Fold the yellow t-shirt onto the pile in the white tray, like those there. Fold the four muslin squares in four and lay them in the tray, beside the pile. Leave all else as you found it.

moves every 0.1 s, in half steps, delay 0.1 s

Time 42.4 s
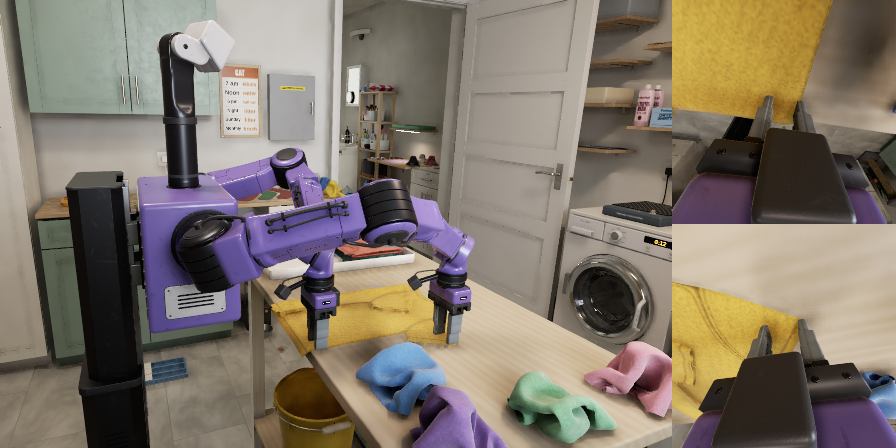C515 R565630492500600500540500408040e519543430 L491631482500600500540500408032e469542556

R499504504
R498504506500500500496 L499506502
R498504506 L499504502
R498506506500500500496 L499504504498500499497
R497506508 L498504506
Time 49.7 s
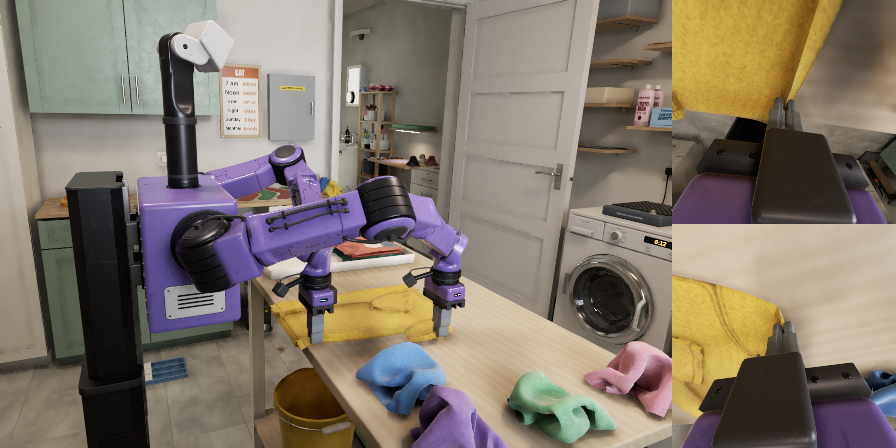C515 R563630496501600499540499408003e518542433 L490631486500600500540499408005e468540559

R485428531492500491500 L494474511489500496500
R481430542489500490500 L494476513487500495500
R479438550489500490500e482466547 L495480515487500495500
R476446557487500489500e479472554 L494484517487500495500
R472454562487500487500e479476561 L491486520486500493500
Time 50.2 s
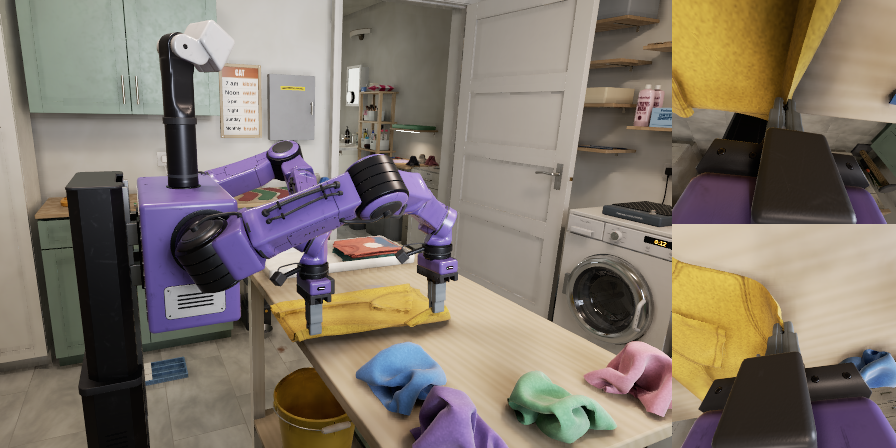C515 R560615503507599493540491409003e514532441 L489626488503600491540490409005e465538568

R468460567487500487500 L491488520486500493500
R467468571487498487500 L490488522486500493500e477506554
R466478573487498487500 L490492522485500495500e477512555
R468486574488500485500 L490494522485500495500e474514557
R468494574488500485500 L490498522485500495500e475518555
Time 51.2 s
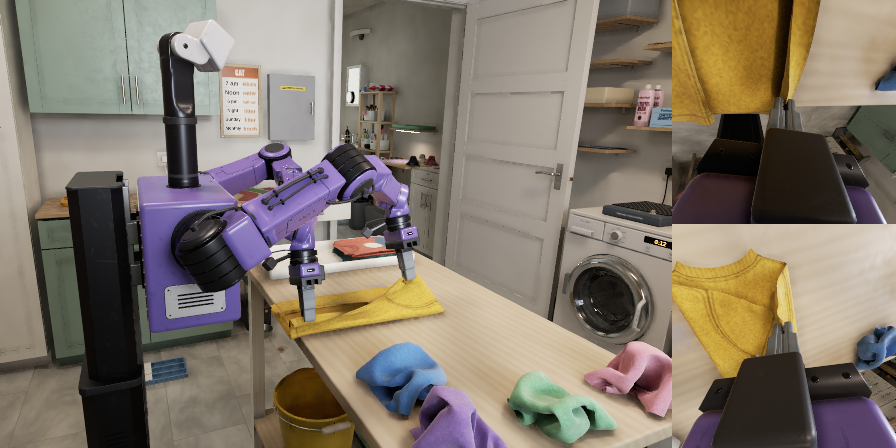C515 R547609532525594476536468412003e502535472 L485623497513595471538468413005e454542589

R469540566487498487500e464568574 L492510518486500493500
R474550559489500488500e472584564 L492514516486500493500
R476558551489500488500e475596555 L493516514486500493500
R483560537491500489500e479588543 L494518513487500495500
R489558526493500489500e485584533 L495516509491500497500
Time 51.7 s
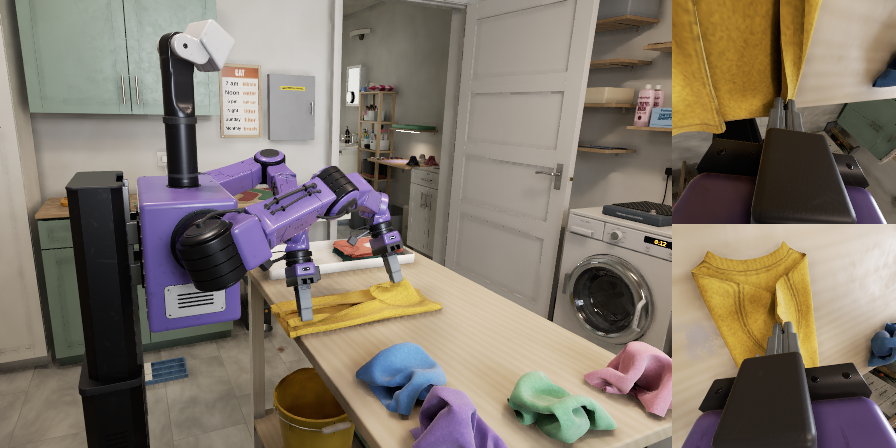C515 R542617543532590469533459415003e497547484 L483626500516591462536459416005e450547596

R493550514494500492500e489570520 L496512505492500497500
R496540507496500494500e494558511 L499510502
R499526502 L500508500496500499500
hold
L500502500
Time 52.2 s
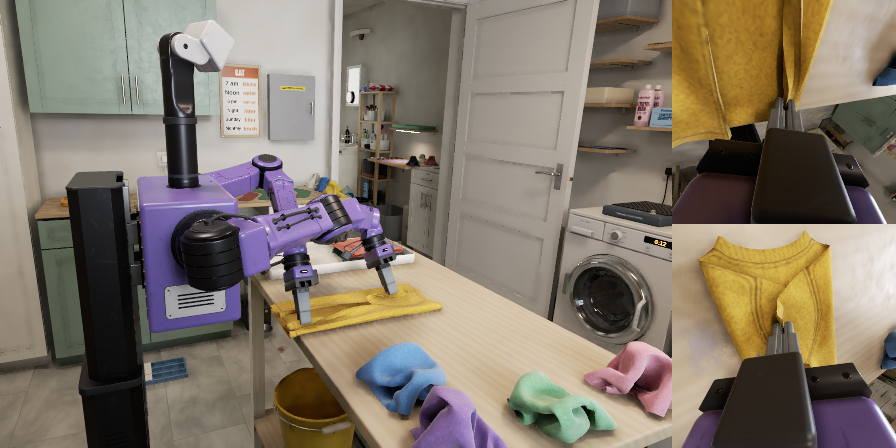C515 R541627547536587465531454417003e494561488 L483628501518589457535454419005e447551599

hold
hold
R500498500504500501514 L500498500504500501500
R500496500509498503515 L500496500508500503510
R499494502517498506500 L497496501515500505500
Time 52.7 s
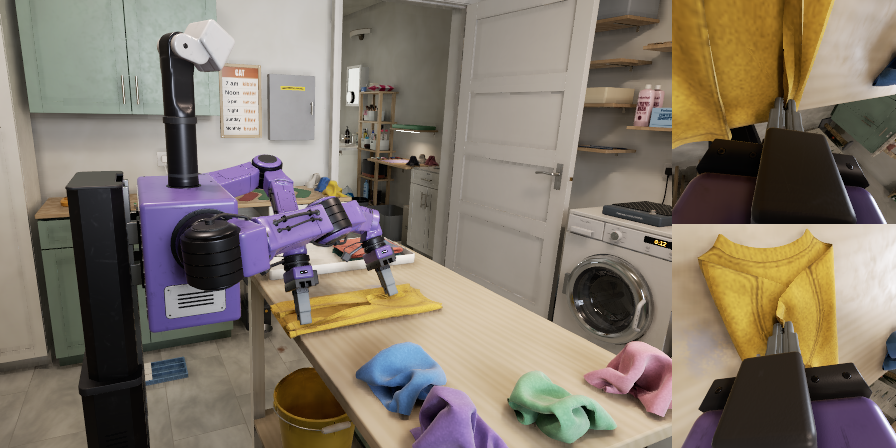C515 R541627547536587467531455416003e495560487 L483628501518589458535454418013e447550599

R500492500522498510526 L497494503519500506510
R500492500525498513500 L496496507523500508500
R498494499527498514534 L495496509522500510507
R498496499526498515500 L494498513524498510500
R498498499526496515509 L492500516524498510507e519476469
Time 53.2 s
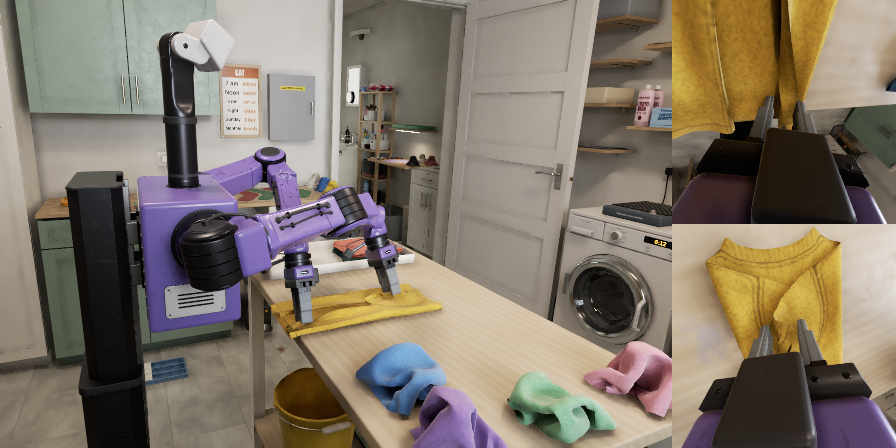C515 R541626547531593481535470411037e502554480 L482627503513594469537467413030e451545594

R498498499526496515500 L492502518524500510500e517476470
R499500497526498515504 L491502520524500510503e514476471
R498500499525498515500 L490502522524500510500e515476469
R496504501520498515500 L490502522526500511500
R494508504516498514500e519512469 L489502526526500511500
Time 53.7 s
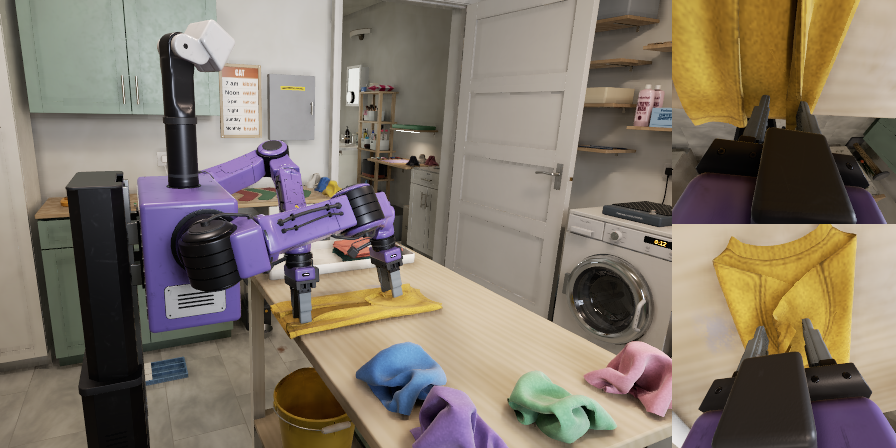C515 R540626547520598499539492408050e510551468 L480628507506599487540486409040e455538587

R492510510513498511500e513516481 L488502528526500511500
R488510523510500508500e502518501 L488502528520500509500
R483506537e490520522 L489500526
R477504547e479518537 L490500522
R478500552 L488500521
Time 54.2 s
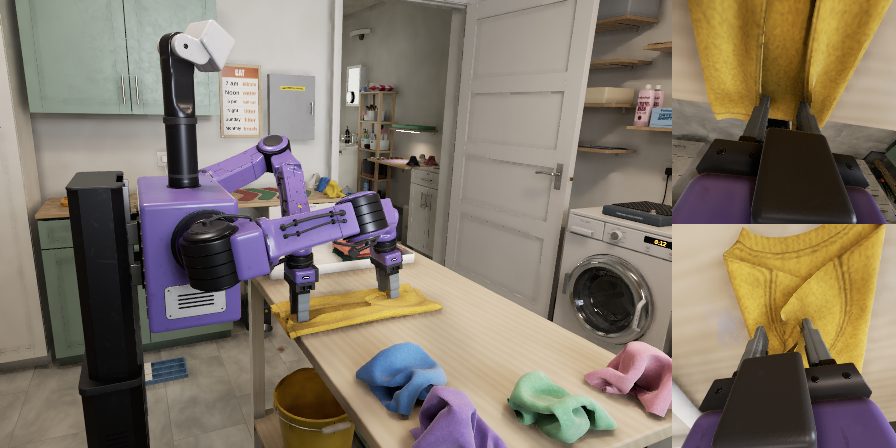C515 R538628551515599506540500408050e510554469 L478628512501600500540499408040e455535584

R475500555 L489500520502500501500
R476500553 L492500518
R476500553 L491500520
R477500549 L489500526
R483496538 L483496537
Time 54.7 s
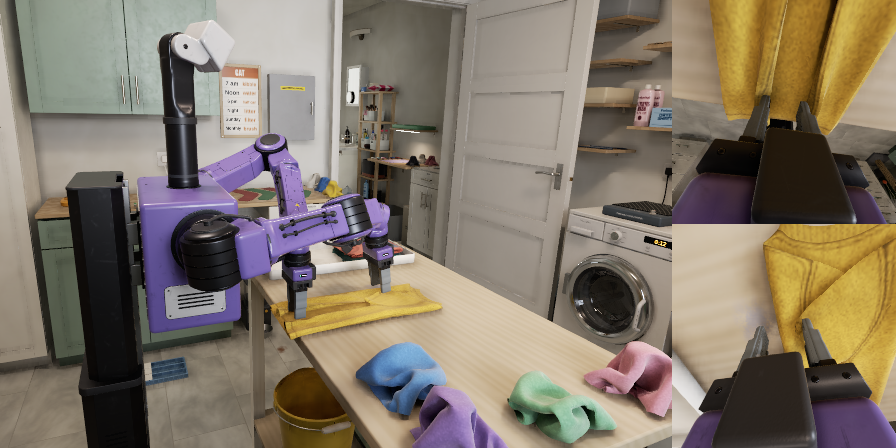C515 R533628562514599506540500408050e503558479 L476628516500600500540500408040e452534587

R488490523 L483490545
R492480510 L482480547e455496544
R494474500 L484472545
R496468494 L485468544
R496466492 L485464544
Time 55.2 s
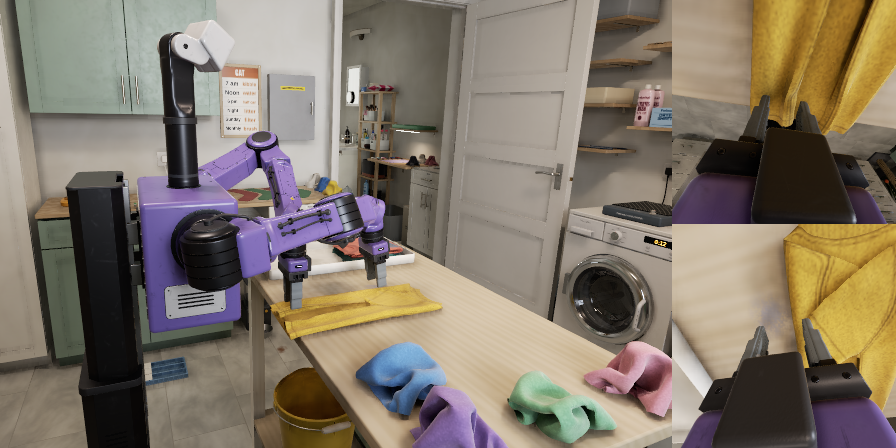C515 R531625565515599506540500408050e501557482 L473625524501600500540500408040e446533593

R497462490 L486462542
R495462490e512480485 L486462542
R496462488 L486462540
R498462487 L486462540
R498464487 L490464537e449500527
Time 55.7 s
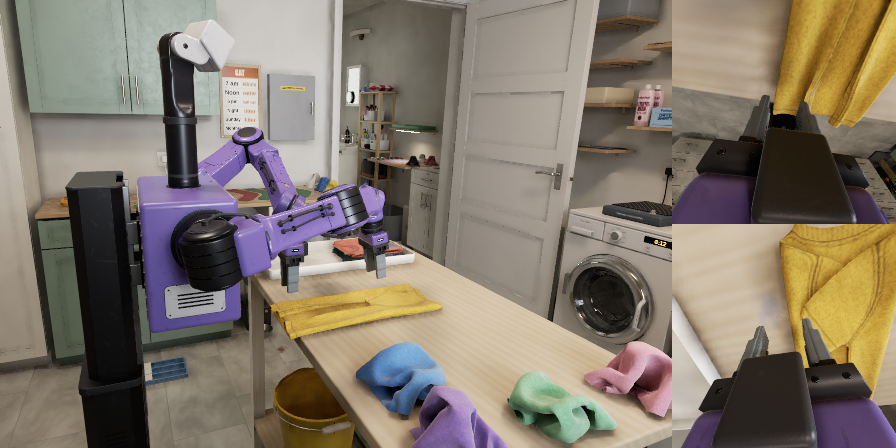C515 R530617563515599506540500408050e503553479 L470617533501600500540500408040e434531600

R498468487 L491468533
R499474489 L491474526
R499482491 L494480519
R500488494 L496488511
hold
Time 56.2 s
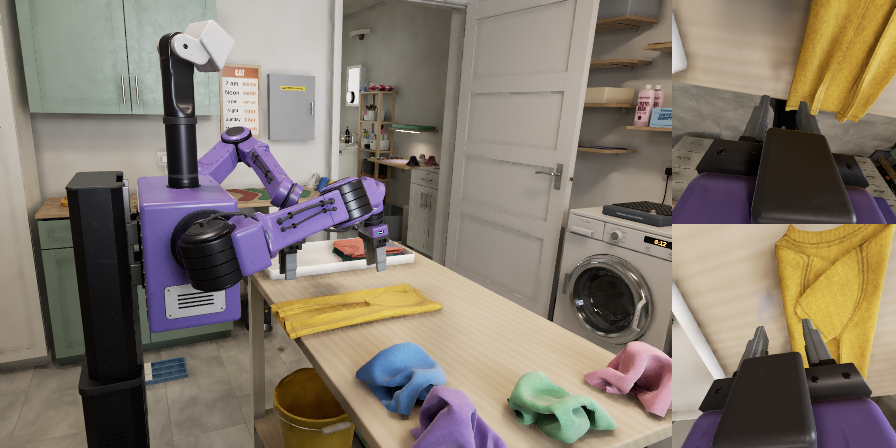C515 R530612561515599506540500408050e504549476 L469612538501600500540500408040e425531605

hold
hold
B501500500
B507500501
B516500503
B520500504
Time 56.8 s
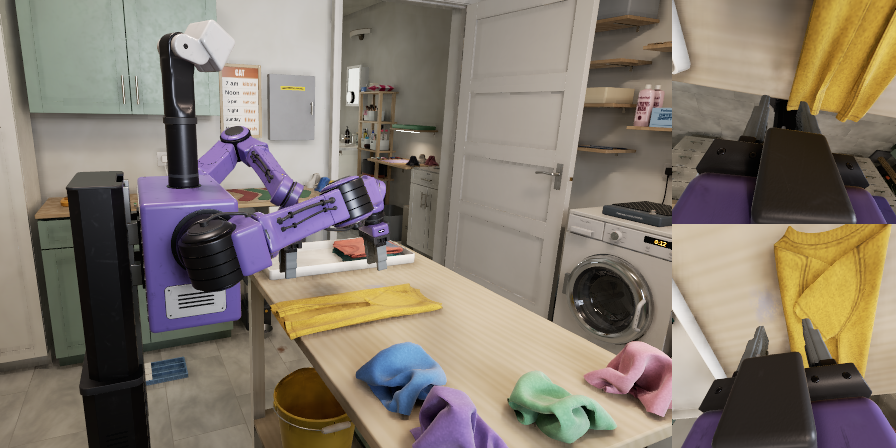C515 R531611561515599506540500408050e507548477 L470611539501600500540500408040e427531606

B513500503
hold
hold
hold
L500500500
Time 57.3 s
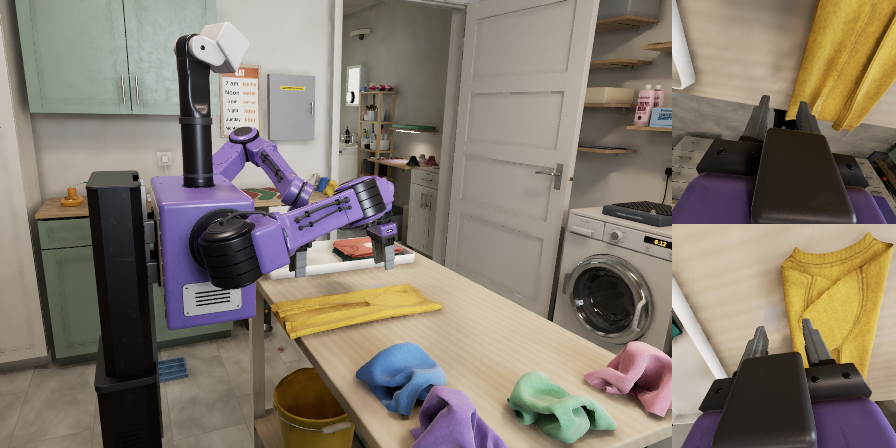C515 R535611564515599506541500409050e510548479 L474611542500600500541500409040e429531608

hold
hold
hold
hold
R507498479500494500500 L499500515500506500500
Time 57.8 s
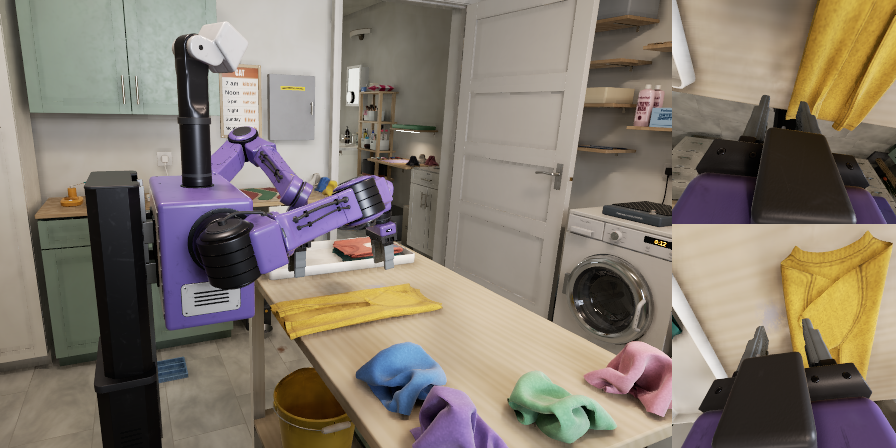C515 R535612564515599506541500409050e510548479 L474611542500600500541500409040e429531608

R521500458497486501496 L504500537500514500500
R535500428495474502500 L510500565500528500500
R544498403494464504497e555492409 L514498583500536500500
R548498390492458504500e555496396 L519498591500544500500
R549498388492454504500e548502396 L528500592502546501500
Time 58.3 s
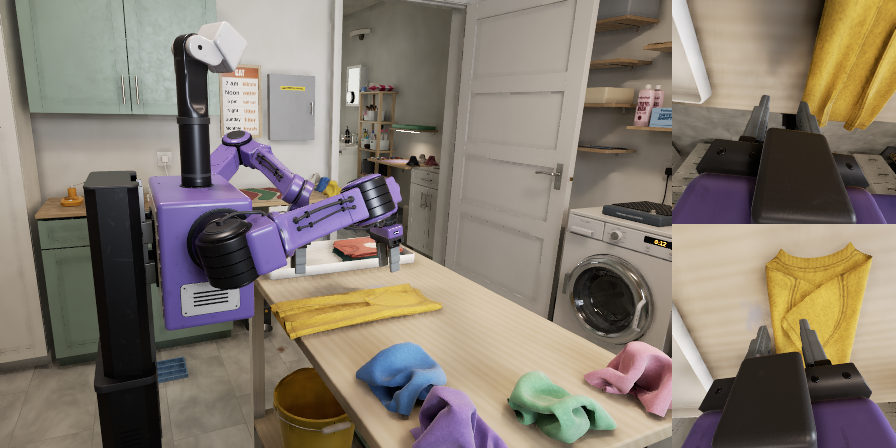C515 R540611555513599506551498414043e516546470 L475611550501600500530500404040e422535612

R548500396492454504500e538506407 L536500586502548501500
R545500406492452506495e530510419 L544500581502548501497
R540500421492452506500e522514436 L552500571502548501500
R534500431490452505500e516514448 L560500559502548501500
R528502448492454504500 L567500546502548501500
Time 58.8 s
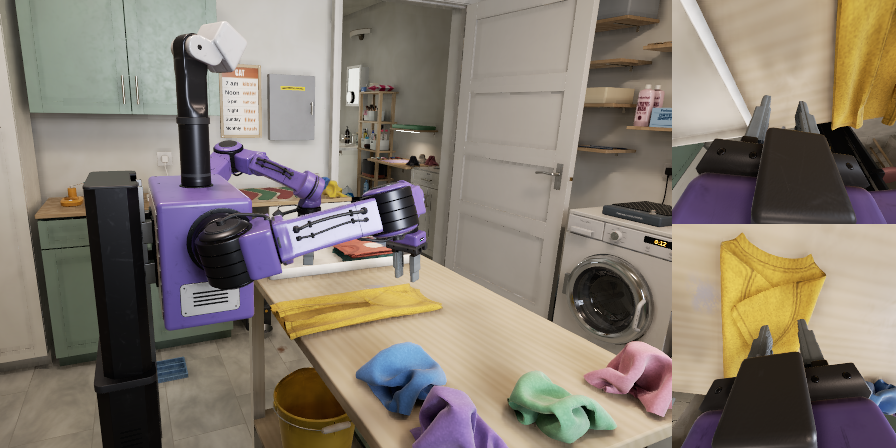C515 R549611534508600505578497437038e524548449 L484611568500600500494500400037e416543616

R523500464492454504500 L572500535500548500500e544508494
R524502474495452502500 L580500525500548500500e556510490
R525502481495452502500 L586500519501548498500
R526502486497452503500 L595500513501548498500
R529502489497452503500 L600500509501548498500
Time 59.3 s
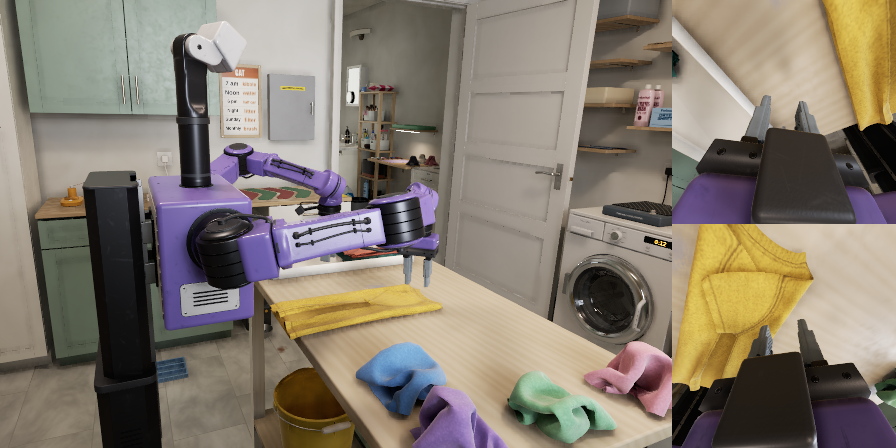C515 R555611527505600503594496466038e526551446 L499611575500600500461499408037e428544614

R530502493497452503500 L602502505501548498500
R531502496497452503500 L603502502501548498500e584518465
R530502498497454503500 L602504499501548498500
R528504499497454503500e499524516 L599504496501548498500
R525504500497454503500 L589504493501548498500
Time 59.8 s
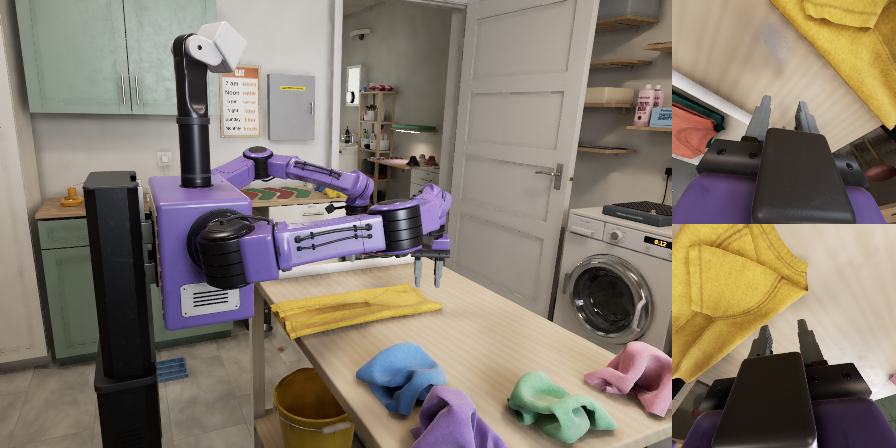C515 R561612526501600502600499499038e526554448 L519612576499600500433499426037e444547607

R522506503497454501500 L584504489501546498500
R520512509497460501500 L592510483501540498500
R517520518498466499500 L604518474501534498500
R514532528500472500500 L614532463501528498500e595546408
R511544536500474500500 L612544456501526498500
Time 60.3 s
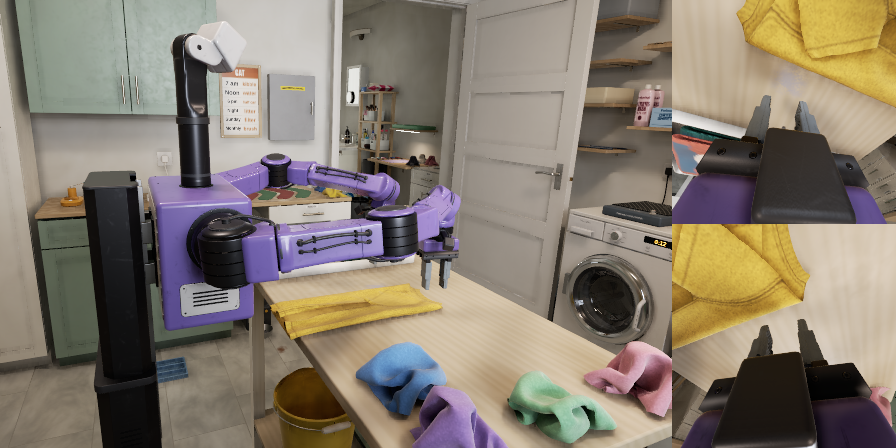C515 R564613527500600500597500525038e525557453 L536613574499600500416499446037e456550598

R508556532500478500500 L590558461501522498500
R502566526501482498500 L560566472501518498500
R500564517e492538523 L533564484
R499554510501494498500 L517554493
R501536503 L508536496
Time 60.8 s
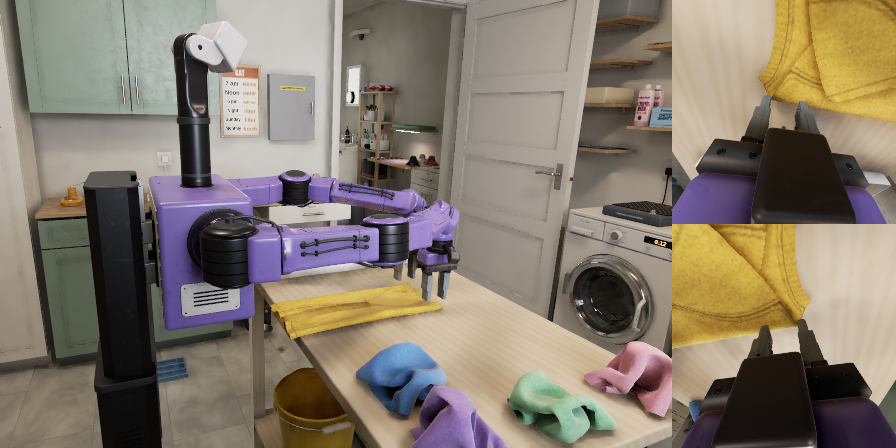C515 R566625533500600500592500540038e522565462 L553625567499600500408499460037e471561580

L503520497
L501508498501500498500
hold
L500500500
hold
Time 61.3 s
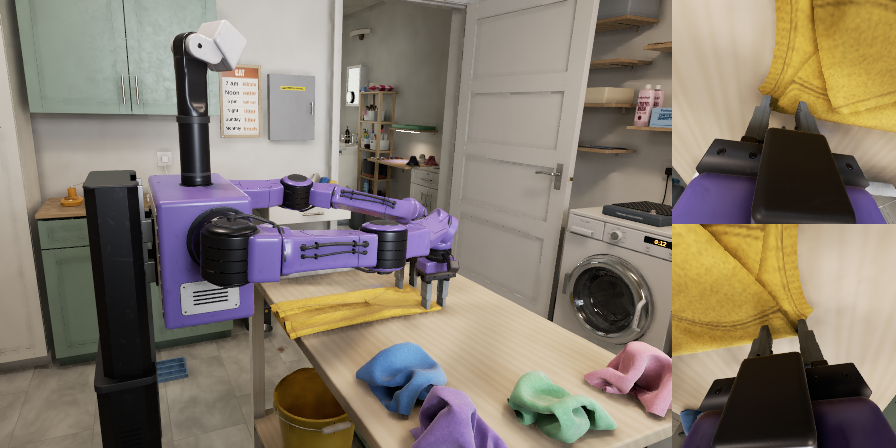C515 R566629533500600500592500540038e522566462 L553629567500600500408500460037e471562579

R500502500
R500504500 L500504500
R498508499 L500506500
R497510501 L500508500
R499510502 L500508500
R500510500 L500510500
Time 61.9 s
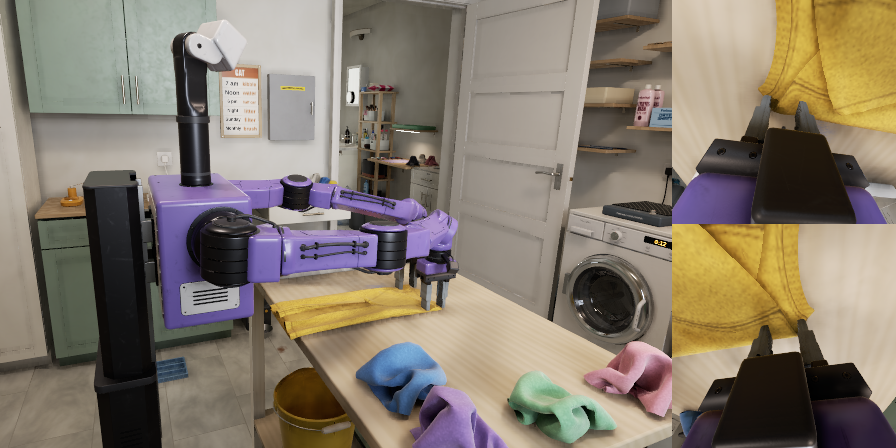C515 R566630533500600500592500540038e522567462 L553630567500600500408500460037e471563579

R500510500 L500510500
R500510500 L500512500
L500512500
R498508499 L498510499
R496508499500500500495 L496508499500500500496
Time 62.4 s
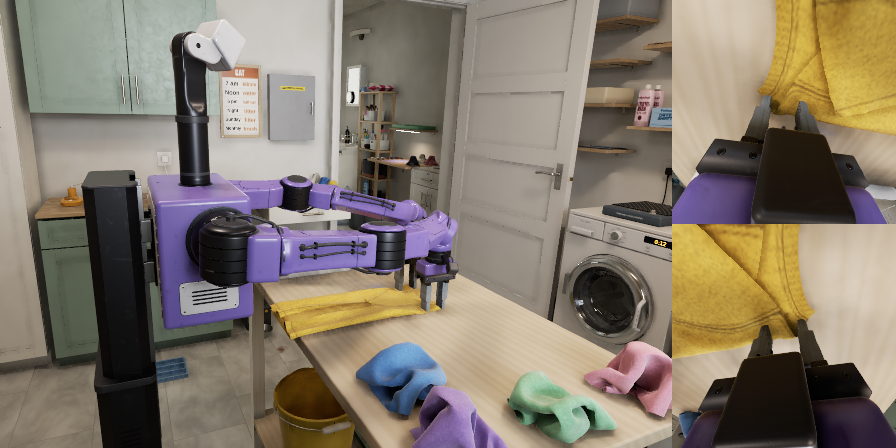C515 R566630533500600500592500540038e522567462 L553630567500600500408500460037e471563579

R494508498 L494508498
R494510498500500500495 L494508498500500500496
R494510498 L492510497
R494510498500500500496 L494508498500500500495
R492508497 L492508497
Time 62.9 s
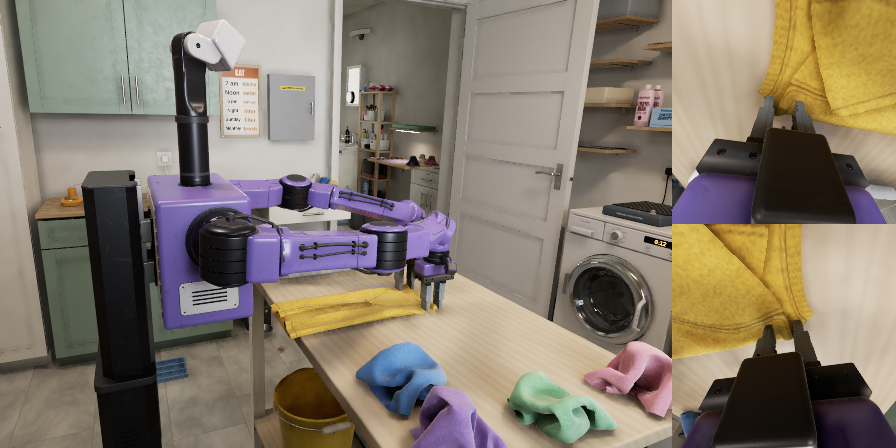C515 R565630533500600500592500540028e523567461 L552630566500600500408500460029e471563580

R495510496500500500495 L494510498500500500495
R495510496 L494508498
R493510496500500500495 L492508497500500500496
R489510494 L491510497
R491510495500500500493 L491510497500500500493
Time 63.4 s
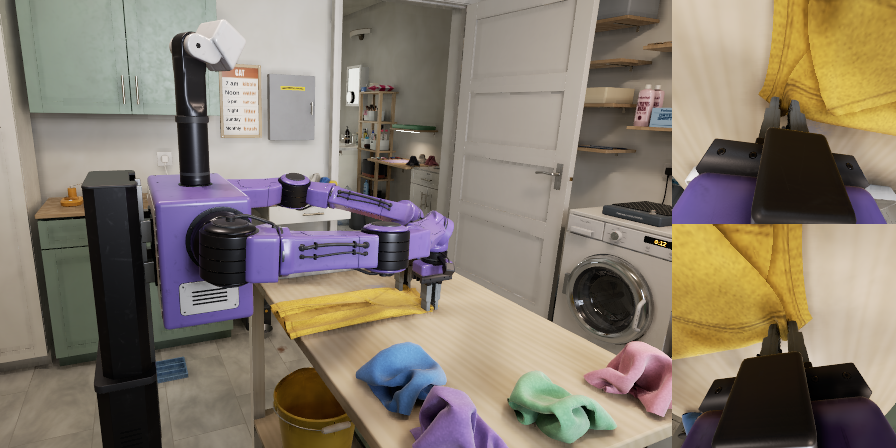C515 R563630532501600501592499540014e524566458 L550630566500600500408500460015e469562583

R493508496499500502493 L492508497500500500493
hold
L498510499
R500510500
hold
